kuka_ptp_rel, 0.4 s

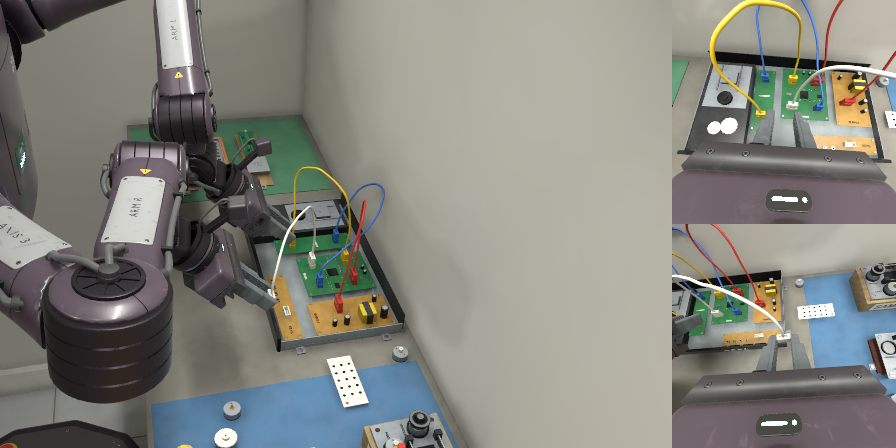R joints 95 57 -102 142 -76 -48 -8, 434 -174 125, 68 2 -73, 1 -100 -2, 19. L joints 109 9 -123 114 -64 -37 12, 509 23 83, 70 -1 -72, -2 -100 0, 27. Torso joints 727. Base. Camera 296 -869 774, 26 76 -59, 96 -27 7

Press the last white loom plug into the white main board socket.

R: PTP_REL {A1 1.35, A2 -6.81, A3 -4.48, A4 -2.83, A5 0.38, A6 -1.86, A7 4.88}
R: GRIP(0.1)
L: PTP_REL {A1 11.77, A2 23.81, A3 -4.53, A4 15.73, A5 8.87, A6 6.84, A7 -20.23}
L: GRIP(59.7)
